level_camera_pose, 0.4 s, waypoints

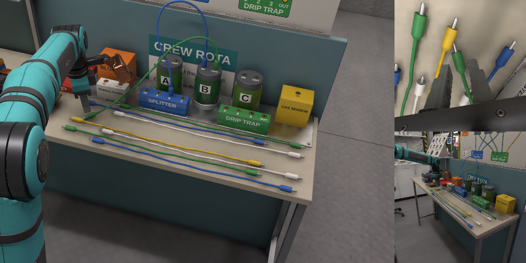R -282 807 992, 9 100 3, -33 0 94, 23. Camera 860, 5 67 74, 100 -7 0
R430702498509600503467500594023

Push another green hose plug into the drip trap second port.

R432710499505600502464500593023
